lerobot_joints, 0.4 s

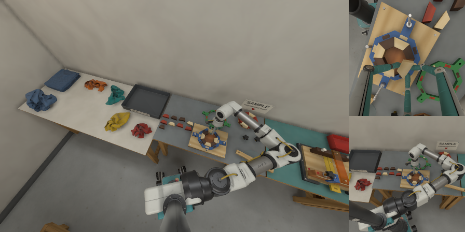R joints 83 87 -86 113 -92 87 -119, 381 -403 108, -1 0 -100, 82 -57 -1, 26, tips 0 -26 200, 11 11 198, -13 11 198. Torso joints 407. Base. Camera 51 -25 1045, 49 -9 -87, -19 -98 -1
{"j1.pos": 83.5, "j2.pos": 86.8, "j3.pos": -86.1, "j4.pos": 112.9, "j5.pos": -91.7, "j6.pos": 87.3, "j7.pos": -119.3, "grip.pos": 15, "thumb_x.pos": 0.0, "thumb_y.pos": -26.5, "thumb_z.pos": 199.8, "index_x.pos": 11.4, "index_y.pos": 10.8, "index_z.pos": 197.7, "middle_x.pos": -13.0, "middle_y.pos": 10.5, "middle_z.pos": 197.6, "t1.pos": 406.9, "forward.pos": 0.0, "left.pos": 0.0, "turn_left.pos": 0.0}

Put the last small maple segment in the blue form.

{"j1.pos": 80.9, "j2.pos": 87.4, "j3.pos": -87.4, "j4.pos": 112.3, "j5.pos": -93.5, "j6.pos": 83.5, "j7.pos": -125.2, "grip.pos": 6, "thumb_x.pos": 0.0, "thumb_y.pos": -6.3, "thumb_z.pos": 193.8, "index_x.pos": 12.3, "index_y.pos": -3.0, "index_z.pos": 195.7, "middle_x.pos": -13.8, "middle_y.pos": -2.3, "middle_z.pos": 195.6, "t1.pos": 406.9, "forward.pos": -0.1, "left.pos": -0.1, "turn_left.pos": 0.0}
